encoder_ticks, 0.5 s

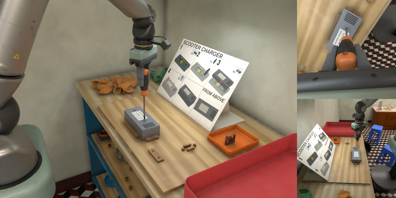R joints 6 22 27 105 -11 56 -97, 503 127 1032, 0 0 -100, -84 -54 0, 32. Torso joints 534. Camera 119 -633 1391, 42 79 -45, 88 -47 1
2119,2293,2351,3244,1918,2688,939,32,534

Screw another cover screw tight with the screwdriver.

2239,2317,2498,3251,1846,2696,288,22,534
